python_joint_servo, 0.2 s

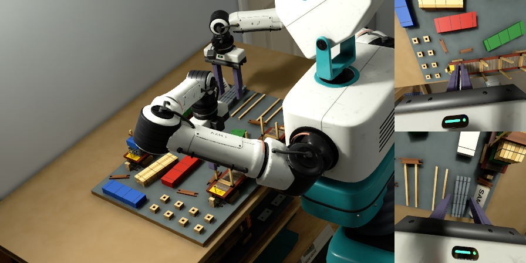R joints 89 35 -88 65 -92 91 -61, 586 -277 48, 0 -1 -100, 100 1 0, 59. L joints 121 31 -114 115 -68 74 -109, 383 110 110, 0 0 -100, -6 -100 0, 5. Torso joints 344. Base. Camera -486 1152 1203, 53 -61 -58, -81 -56 -15
right.servo_j([1.549, 0.620, -1.536, 1.131, -1.602, 1.586, -1.073])
right.gripper.move(0.059)
left.servo_j([2.113, 0.542, -1.982, 2.002, -1.188, 1.296, -1.896])
left.gripper.move(0.005)
torso.move(0.344)
base.move(0.000, 0.000, 0.000)

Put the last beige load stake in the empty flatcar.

right.servo_j([1.536, 0.620, -1.539, 1.131, -1.607, 1.571, -1.073])
left.servo_j([2.108, 0.542, -1.985, 2.005, -1.196, 1.289, -1.892])
left.gripper.move(0.000)
